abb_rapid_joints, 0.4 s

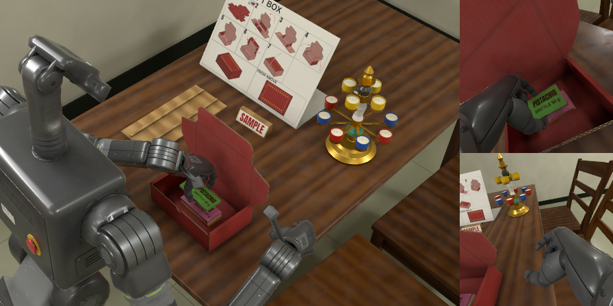R joints 0 26 7 116 48 -60 38, 461 -240 106, 23 68 -69, 95 -30 2, 31, tips 15 15 124, 15 77 125, 7 44 74, -10 41 66, -22 39 60. L joints 34 13 -59 117 2 -103 62, 394 5 79, 0 -1 -100, -100 -2 0, 32, tips 15 -14 124, 15 -78 125, 6 -45 62, -10 -43 56, -22 -42 50. Torso joints 287. Base. Camera -399 -896 1468, 49 49 -72, 74 -67 5
T_ROB_R: MoveAbsJ [0.2,26.0,7.1,115.9,48.0,-59.8,37.9], vmax, fine, tool0;
T_ROB_R: g_MoveTo 30.9;
T_ROB_R: Set_thumb [15.4,14.7,124.0];
T_ROB_R: Set_index [15.2,77.4,125.1];
T_ROB_R: Set_middle [6.6,43.7,74.4];
T_ROB_R: Set_ring [-9.6,40.5,66.3];
T_ROB_R: Set_little [-21.7,38.7,59.9];
T_ROB_L: MoveAbsJ [33.9,13.1,-59.2,117.0,1.5,-103.1,61.6], vmax, fine, tool0;
T_ROB_L: g_MoveTo 32.3;
T_ROB_L: Set_thumb [15.3,-14.2,124.2];
T_ROB_L: Set_index [14.8,-78.0,125.4];
T_ROB_L: Set_middle [6.3,-44.9,62.4];
T_ROB_L: Set_ring [-9.9,-42.5,55.7];
T_ROB_L: Set_little [-22.0,-42.0,50.5];
Set_torso [287.2];
Set_base [0.0,0.0,0.0];

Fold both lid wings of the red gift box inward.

T_ROB_R: MoveAbsJ [-5.6,6.5,11.0,127.3,19.6,-54.0,60.4], vmax, fine, tool0;
T_ROB_R: g_MoveTo 24.7;
T_ROB_R: Set_thumb [15.3,16.8,124.9];
T_ROB_R: Set_index [15.2,74.7,125.1];
T_ROB_R: Set_middle [5.6,43.7,74.5];
T_ROB_R: Set_ring [-10.5,40.5,66.3];
T_ROB_R: Set_little [-20.7,38.7,59.9];
T_ROB_L: MoveAbsJ [28.1,32.6,-35.3,134.4,28.9,-93.5,54.0], vmax, fine, tool0;
T_ROB_L: g_MoveTo 38.7;
T_ROB_L: Set_thumb [15.3,-10.0,124.2];
T_ROB_L: Set_index [14.8,-83.4,125.3];
T_ROB_L: Set_middle [6.3,-43.9,68.4];
T_ROB_L: Set_ring [-9.9,-41.5,58.7];
T_ROB_L: Set_little [-22.0,-41.0,53.5];
Set_base [-0.1,-0.1,0.0];
